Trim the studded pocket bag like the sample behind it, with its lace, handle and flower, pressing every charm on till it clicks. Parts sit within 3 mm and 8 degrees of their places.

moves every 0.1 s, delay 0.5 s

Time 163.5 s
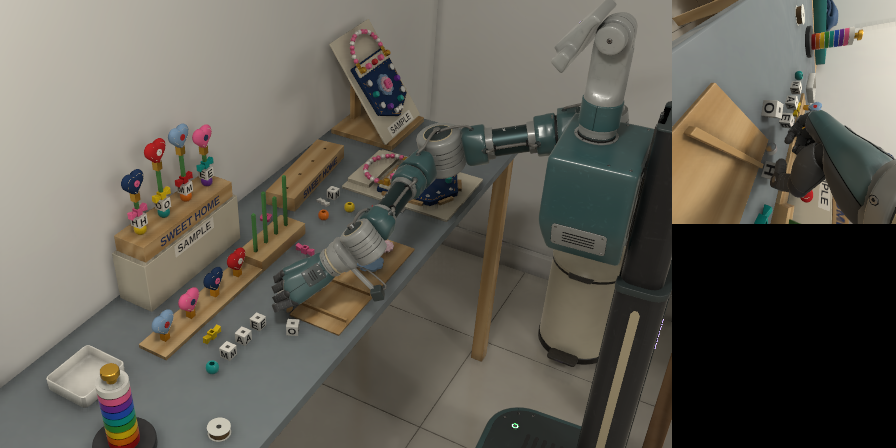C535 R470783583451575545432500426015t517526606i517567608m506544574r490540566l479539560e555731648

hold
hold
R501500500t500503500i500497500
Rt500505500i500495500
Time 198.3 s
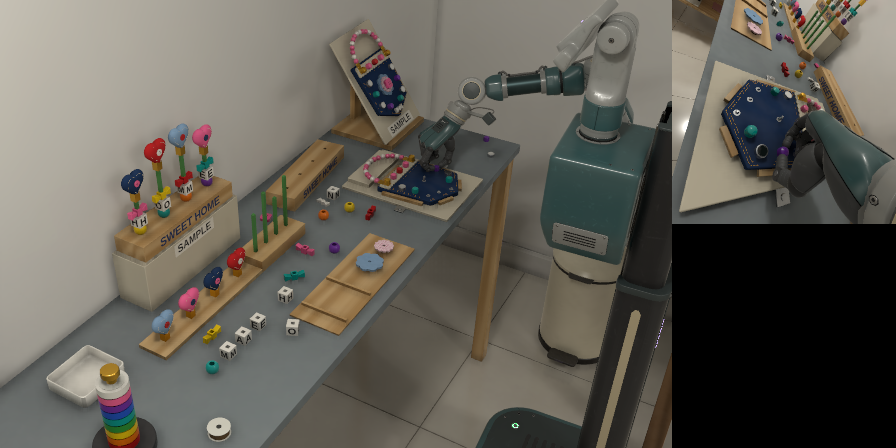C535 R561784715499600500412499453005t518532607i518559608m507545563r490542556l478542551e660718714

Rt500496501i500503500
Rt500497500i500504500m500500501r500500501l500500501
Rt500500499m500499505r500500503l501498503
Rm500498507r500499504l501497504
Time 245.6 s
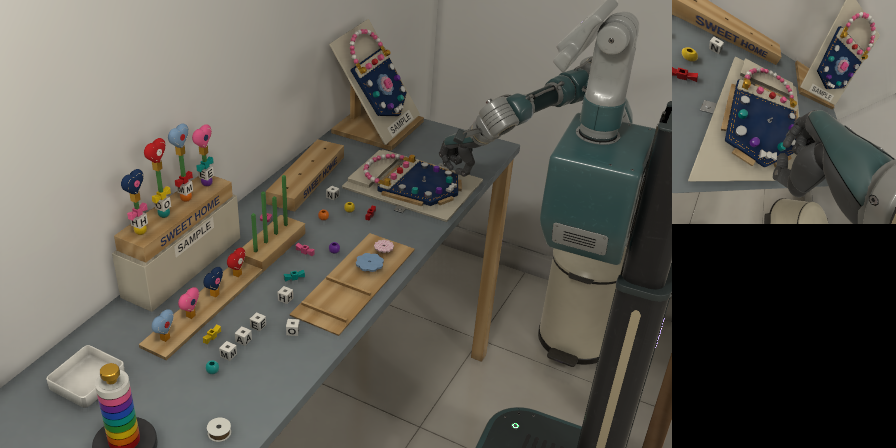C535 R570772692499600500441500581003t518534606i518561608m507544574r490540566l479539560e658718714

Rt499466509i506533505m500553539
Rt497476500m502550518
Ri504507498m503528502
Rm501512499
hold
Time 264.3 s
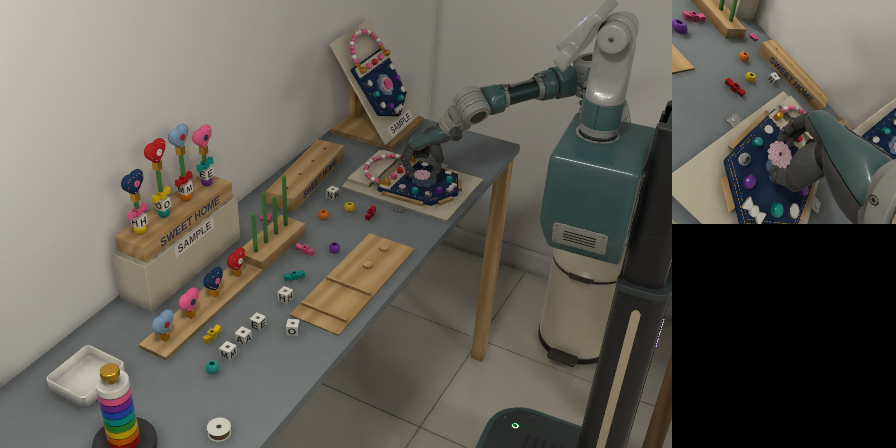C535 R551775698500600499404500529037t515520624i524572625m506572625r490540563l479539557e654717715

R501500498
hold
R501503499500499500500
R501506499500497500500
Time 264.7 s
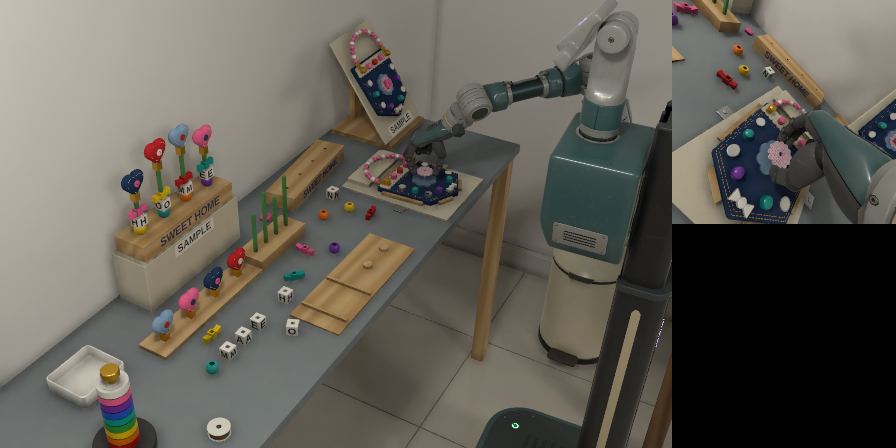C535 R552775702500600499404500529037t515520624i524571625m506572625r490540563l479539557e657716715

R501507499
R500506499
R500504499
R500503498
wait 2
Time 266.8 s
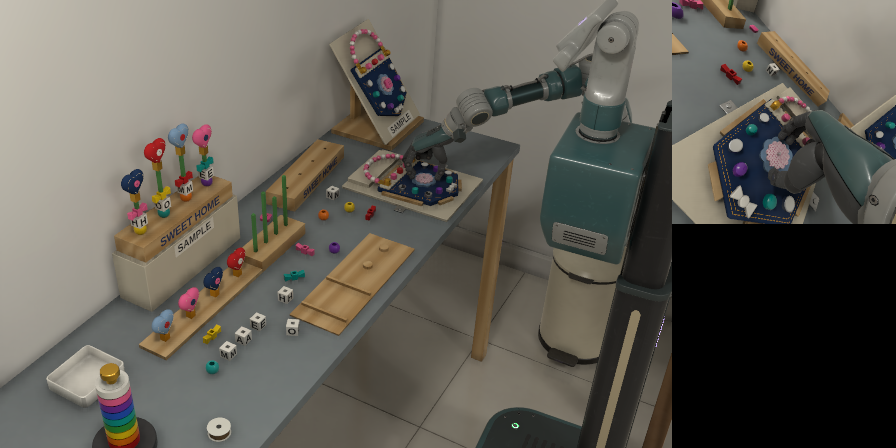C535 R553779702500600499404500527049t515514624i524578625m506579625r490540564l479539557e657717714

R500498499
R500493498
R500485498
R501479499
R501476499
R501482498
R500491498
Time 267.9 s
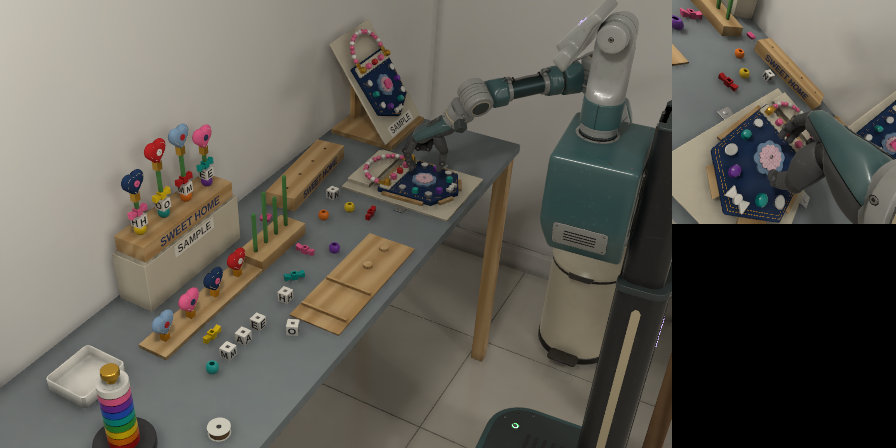C535 R553771703500600499404500527051t515514624i524580625m506580625r490541566l479539560e658715714

Rt500487502i496514502m499475485
Rt500480500i494520500m499466465
Rt500480498i494518497m500475458
Ri495510497m501490468
Rm501497487
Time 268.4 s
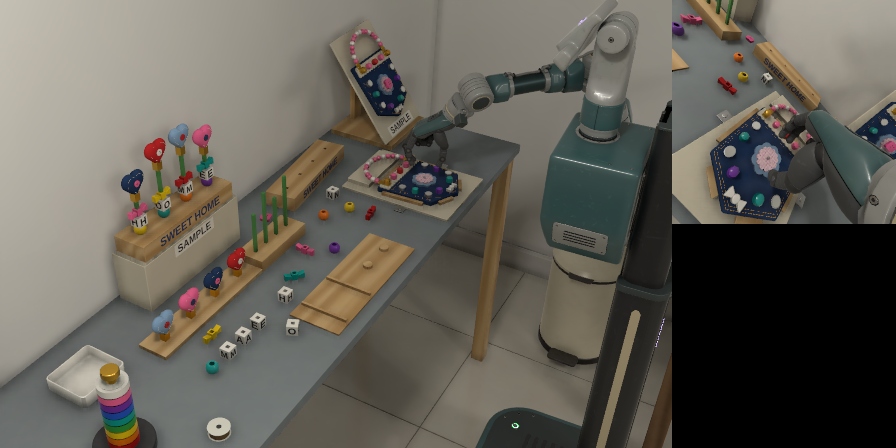C535 R553769702500600499404500527051t515514624i524580625m506580625r490541566l479539560e658715714

Rm501499494
hold
Rt500503501i500496501
R500499499t500508501i500490501
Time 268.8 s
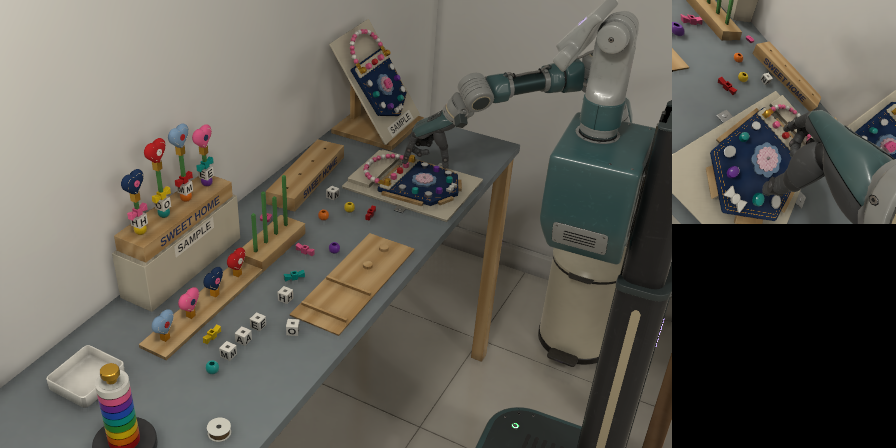C535 R553769702500600499404500527064t515494625i518602625m505546590r490541566l479539560e658715714

Rt500511501i500488501
Rt500512500i500491499
Rt500510496i500490490
Rt500510490i500489484
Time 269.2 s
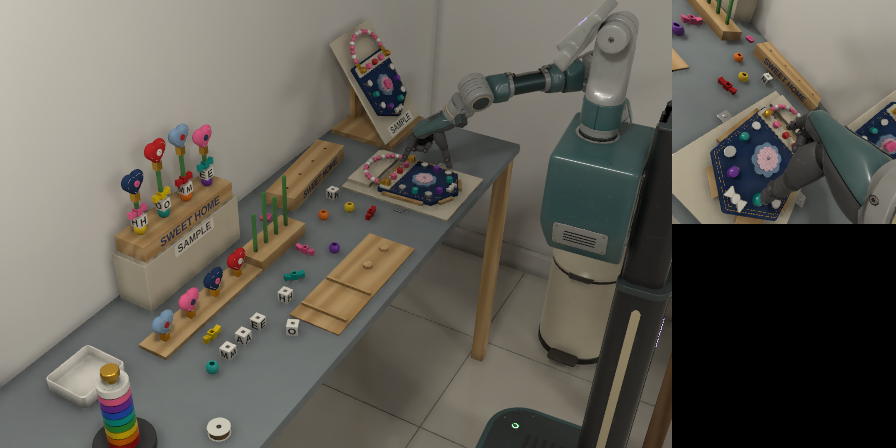C535 R553769702500600499404500527070t515488623i515604624m506543575r490541566l479539560e658715714

Rt501512483i501490484
Rt501509486i501491491
Rt501511492i501491497
Rt500509497i500496499
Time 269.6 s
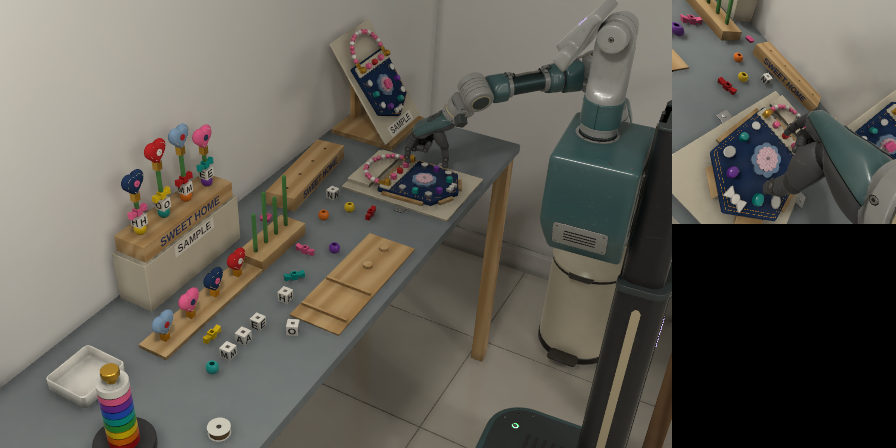C535 R553769702500600499404500527052t515500625i515591626m507543574r490541566l479539560e658715714

Rt500504499i500497500
Rt500502499
Rt500501500
hold
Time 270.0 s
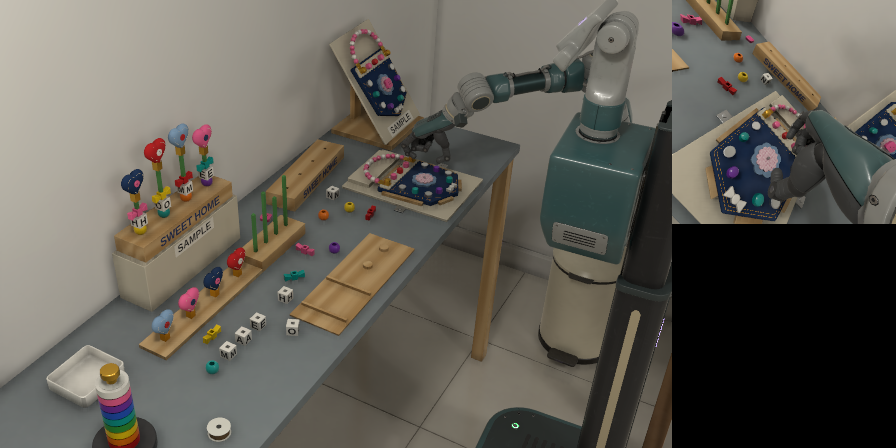C535 R553769702500600499404500527032t517514611i516577609m507543574r490541566l479539560e658715714

Rt500499500i500498500m500500499r500500499l500500499
Ri500501500m499500500r500499500l501500500
R501498499t500501500i500501500
Ri500501500m500500501r500500501
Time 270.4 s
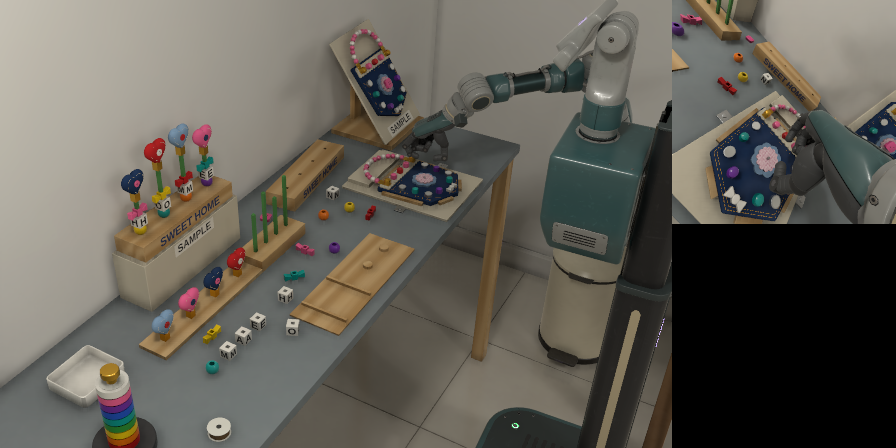C535 R553769702500600499404500527020t517522606i517571608m507543574r490541566l479539560e658715714

R500498499t500501500
R500498498
R500498498
R500498499
R500497499
hold
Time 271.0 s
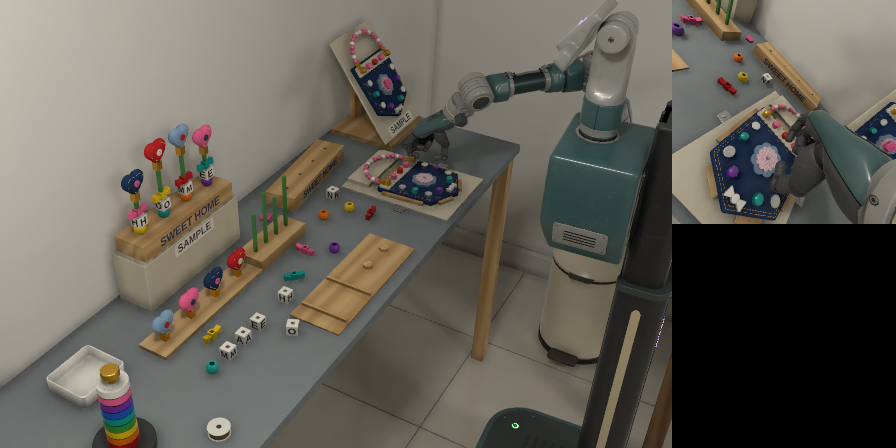C535 R553769702500600499404500527018t517524606i517571608m506543574r490540566l479539560e658715714

hold
hold
hold
hold
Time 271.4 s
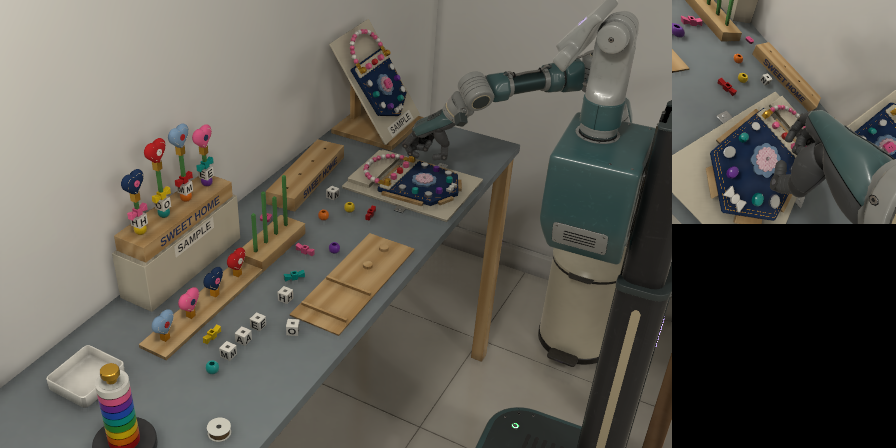C535 R553768702500600499404500527018t517524606i517571608m506543575r490540566l479539560e658715714

R501500499
hold
hold
R500501498
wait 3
R501500499
hold
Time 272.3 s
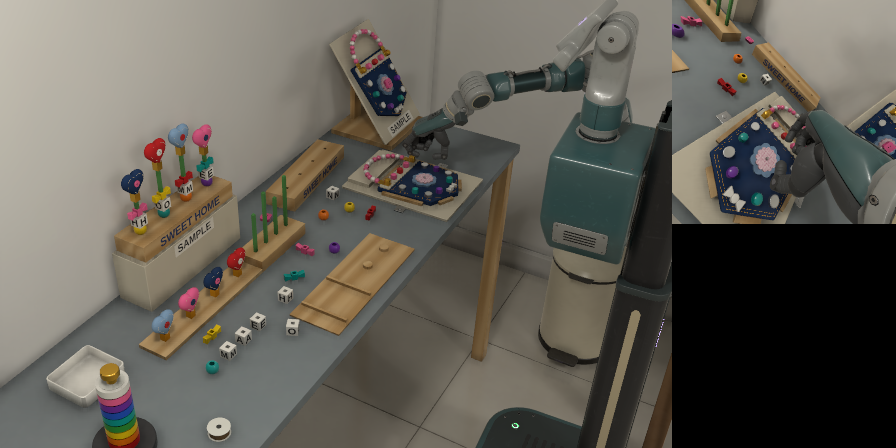C535 R553768702500600499404500527018t517524606i517571608m506543575r490540566l479539560e658715714

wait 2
B503501506
B510503519
B520505537
R497501499500500500500 B528508553
B534510564
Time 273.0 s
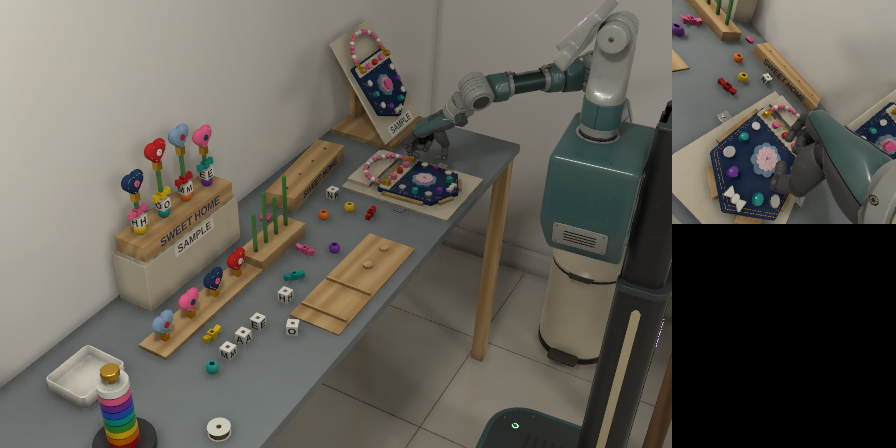C535 R553769702500600499404500527018t517524606i517571608m506543575r490540566l479539560e658715714

B536512568
R500499498 B536512568
B533511563
B528508554
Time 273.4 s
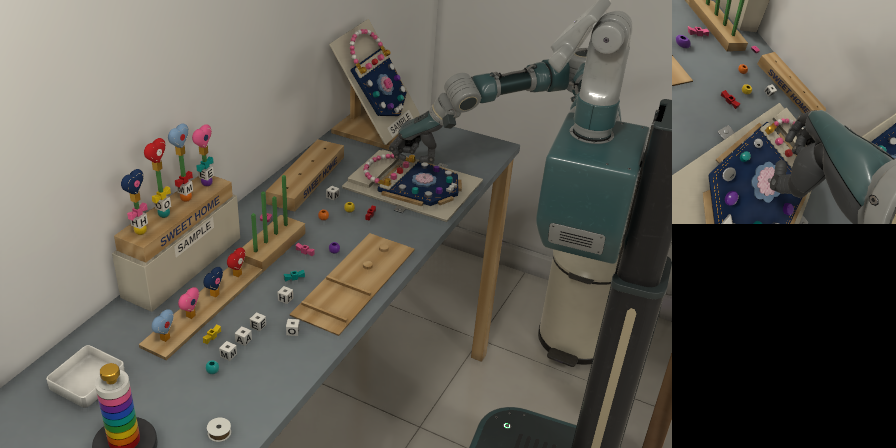C535 R544768699499600499402499522018t517524606i517571608m506543575r490540566l479539560e648715716

B520506539
B511503522
hold
hold
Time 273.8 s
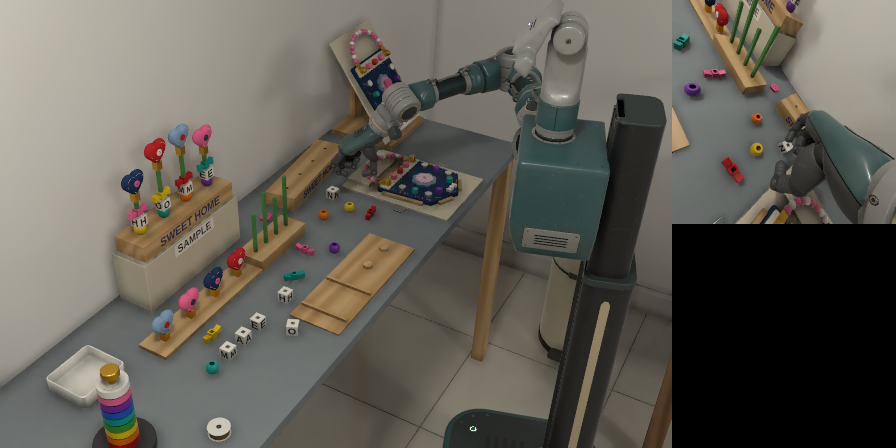C535 R504769680500600499400500500018t517524606i517571608m506543575r490540566l479539560e608715720

hold
hold
hold
hold
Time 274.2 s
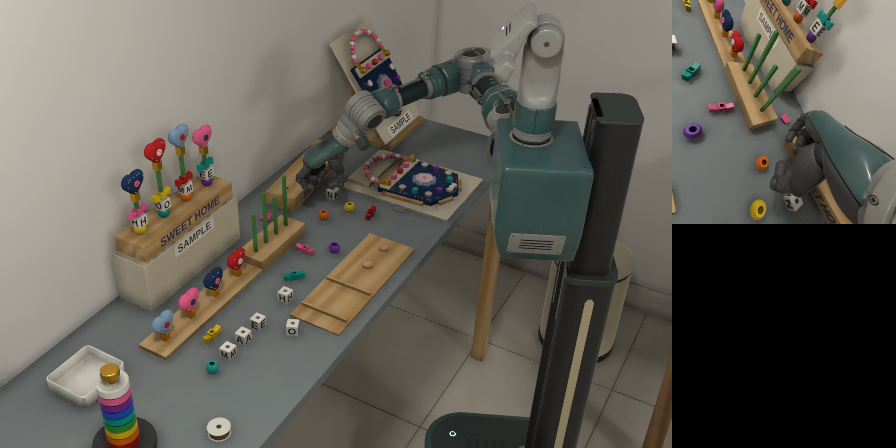C535 R487769668500600499401500490018t517524606i517571608m506543575r490540566l479539560e582715718

hold
hold
R494501499500494500500
R486503498500487500500
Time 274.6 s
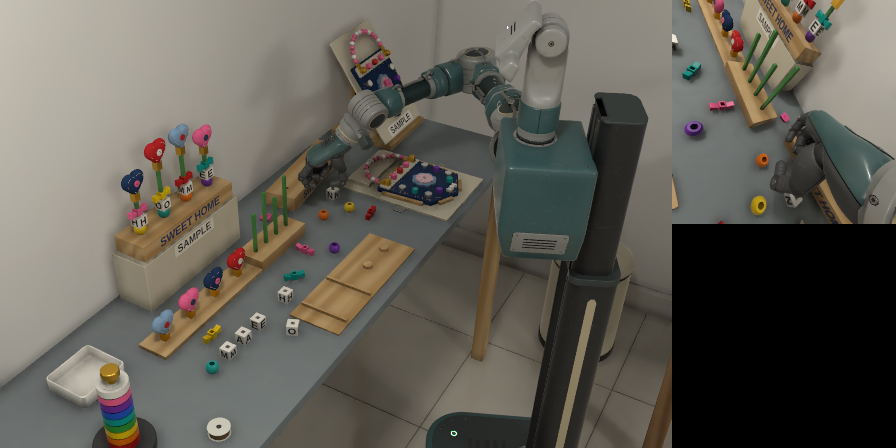C535 R488769669500600499400500490018t517524606i517571608m506543575r490540566l479539560e583715718

R481504498500483500500
R480504498500482500500
R480504498500481500500
R480504498500481501500
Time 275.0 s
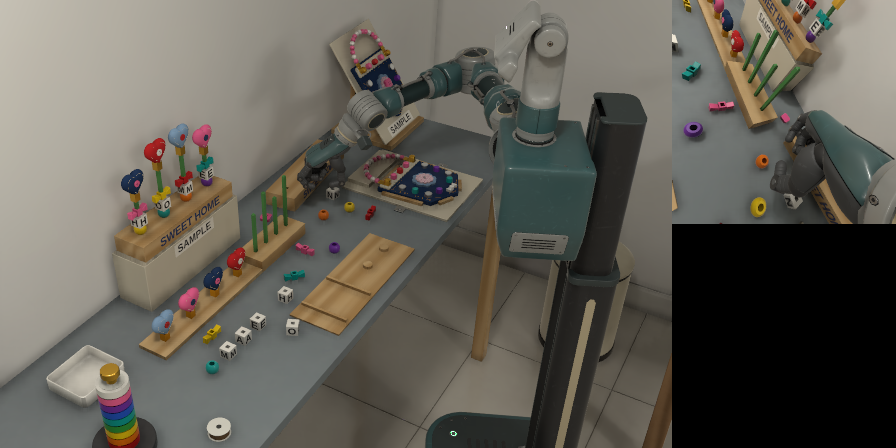C535 R488769669500600499401500489018t517524606i517571608m506543575r490540566l479539560e582715718

R480503498500481501500
R480504499500481500500
R480504499501481500500
R480505498501481501500
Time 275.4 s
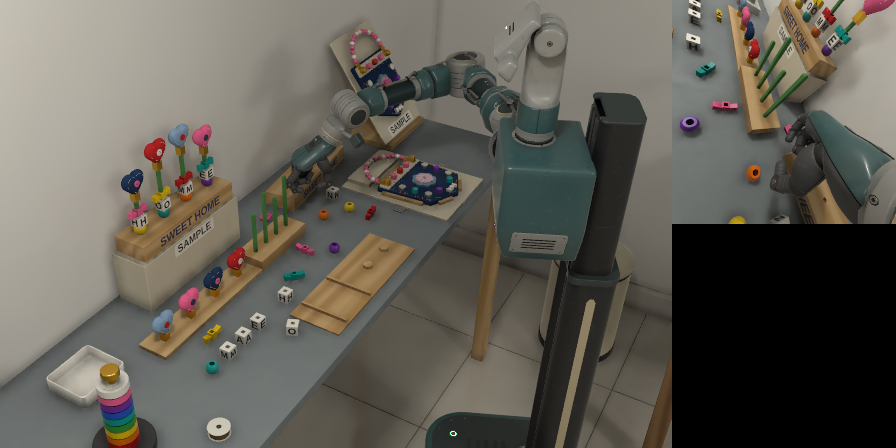C535 R480771668501600499406500465018t517524606i517571608m506543575r490540566l479539560e577717717

R480505498500481501500
R480506498500481500500
R480507498500481500500
R480508498501481501500e469506481
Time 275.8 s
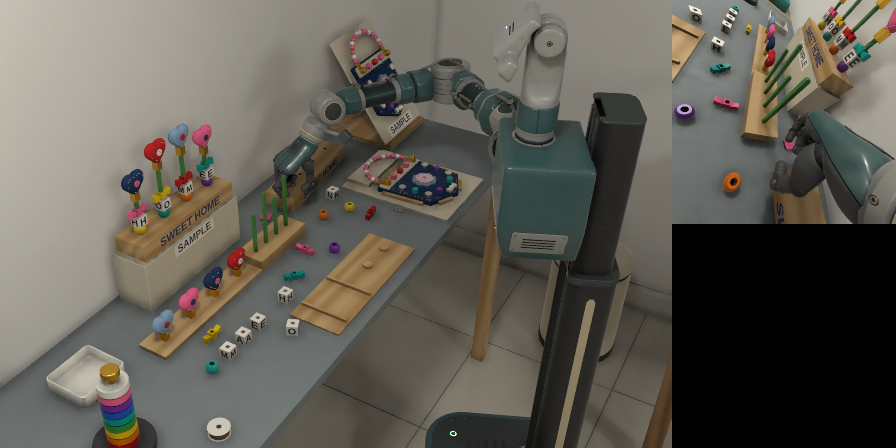C535 R472772668500600498417499444018t517524606i517571608m506543575r490540566l479539560e567720714

R481510499501482501500
R483513499500484500500
R489514498500489500500
R495512498
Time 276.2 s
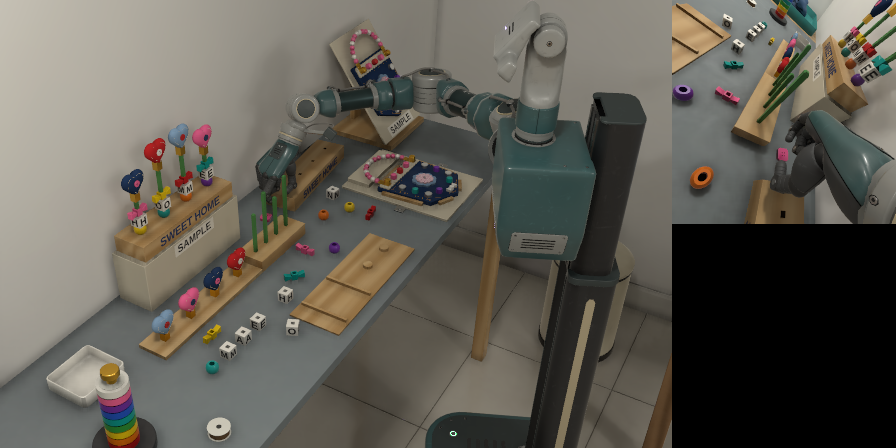C535 R463775668501600498436499423018t517524606i517571608m506543575r490540566l479539560e556724709

R500507499501498501500
hold
R501499499500500500500
hold
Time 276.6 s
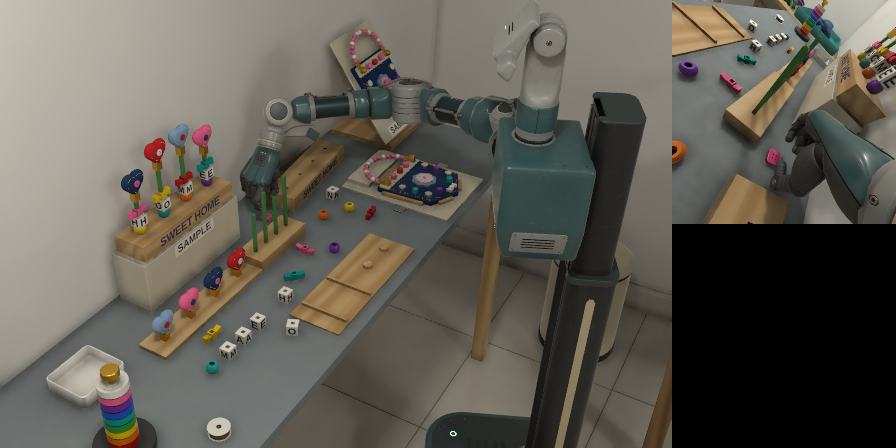C535 R455780668500600498458499409018t517524606i517571608m506543575r490540566l479539560e543727701

R501500499
R501505499500499500500
R501510499500498500500
R501512499500498500500
R501512499
R502509499
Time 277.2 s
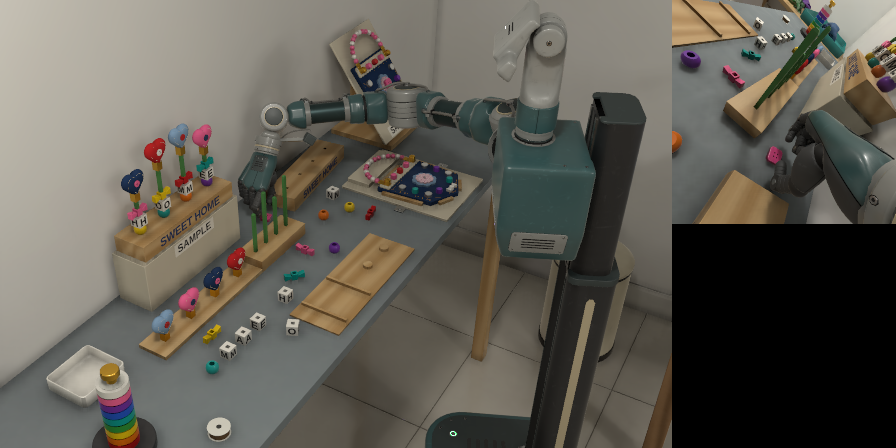C535 R453783668500600499462499407018t517524606i517571608m506543575r490540566l479539560e541729699

R501506499
hold
R501501499
hold
